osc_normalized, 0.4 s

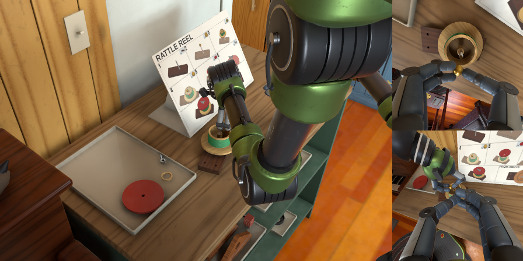R 509 -55 237, 52 64 -57, 70 -70 -13, 0, tips 0 -3 145, 12 5 147, -12 5 146. L 552 59 115, -1 0 -100, 74 -67 -1, 10, tips 0 16 129, 12 -11 131, -12 -9 130. Base. Camera -257 569 941, 67 -33 -67, -44 -90 0

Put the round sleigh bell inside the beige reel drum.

[0.000, 0.000, 0.000, 0.000, 0.000, 0.000, 1.00, 0.000, 0.000, 0.000, 0.000, 0.000, 0.000, 0.000, 0.000, 0.000, -0.006, 0.003, -0.053, 0.000, 0.000, 0.000, 1.00, 0.000, 0.000, 0.000, 0.000, 0.000, 0.000, 0.000, 0.000, 0.000, 0.000, 0.000, 0.000]
